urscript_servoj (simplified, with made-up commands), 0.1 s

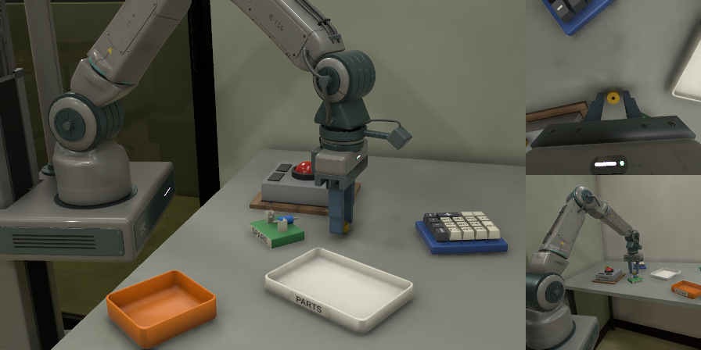R joints 11 35 -22 93 15 55 -18, 548 -244 20, 0 0 -100, -35 -94 0, 35. Torso joints 335. Camera 511 -1092 396, -9 94 -33, 100 9 -3
servoj([0.1901, 0.6119, -0.3875, 1.6259, 0.2678, 0.9527, -0.3069])
rq_move(174)
set_torso([0.335])

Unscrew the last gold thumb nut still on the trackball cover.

servoj([0.1649, 0.5834, -0.4149, 1.6198, 0.2727, 0.9840, -0.2173])
